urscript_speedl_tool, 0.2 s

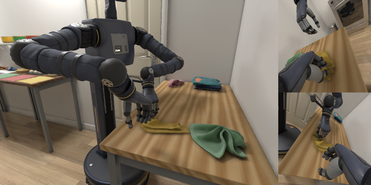R -19 274 483, -1 100 0, 60 0 80, 34, tips 15 22 124, 21 71 125, 4 72 125, -13 72 122, -28 74 109. L 30 354 680, 0 100 -7, -5 7 100, 0, tips 17 -42 122, 22 -57 125, 4 -56 124, -12 -52 122, -28 -54 109. Base. Camera 1172, -1 32 95, 100 2 0

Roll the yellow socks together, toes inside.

speedl(in_tool([0.000, 0.000, 0.000, 0.00, 0.00, 0.00]), a=5) # right
rq_move(163) # right
set_thumb([0.000, 0.000, 0.000]) # right
set_index([0.000, 0.000, 0.000]) # right
set_middle([0.000, 0.000, 0.000]) # right
set_ring([0.000, 0.000, 0.000]) # right
set_little([0.000, 0.000, 0.000]) # right
speedl(in_tool([0.000, 0.007, -0.019, 0.00, 0.00, 0.00]), a=5) # left
rq_move(255) # left
set_thumb([0.000, 0.000, 0.000]) # left
set_index([0.000, 0.000, 0.000]) # left
set_middle([0.000, 0.000, 0.000]) # left
set_ring([0.000, 0.000, 0.000]) # left
set_little([0.000, 0.005, 0.000]) # left
set_base([0.000, 0.000, 0.00])
